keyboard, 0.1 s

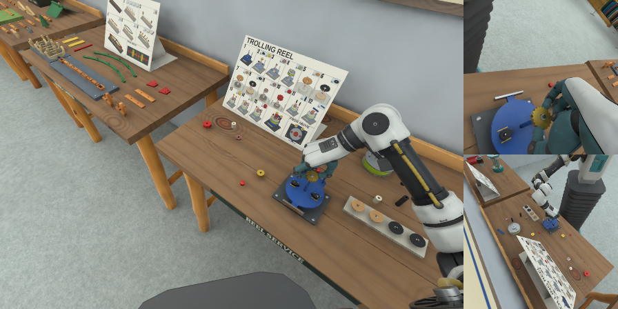R 223 522 351, -1 100 -2, -100 -1 -1, 17, tips 16 24 106, 17 69 107, 7 45 65, -10 42 57, -22 41 52. Base. Camera 1483, 0 77 64, 100 0 0

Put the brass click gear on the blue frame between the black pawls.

> x15
